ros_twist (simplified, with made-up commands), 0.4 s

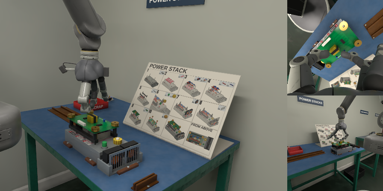R 445 -11 142, 0 0 -100, 88 47 0, 31, tips 0 -28 158, 30 124 157, 0 27 160, -30 122 159. Base. Camera -129 -564 391, 84 49 -24, 52 -85 6

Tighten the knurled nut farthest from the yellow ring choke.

twist: {linear: {x: -0.011, y: 0.047, z: 0.002}, angular: {x: -0.01, y: -0.01, z: 1.35}}
gripper: {position: 0.031}
thumb: {thumb_x: 0.000, thumb_y: 0.000, thumb_z: 0.000}
index: {index_x: 0.000, index_y: 0.000, index_z: 0.000}
middle: {middle_x: 0.000, middle_y: 0.000, middle_z: 0.000}
ring: {ring_x: 0.000, ring_y: 0.000, ring_z: 0.000}
cmd_vel: {linear: {x: 0.000, y: 0.000}, angular: {z: 0.000}}
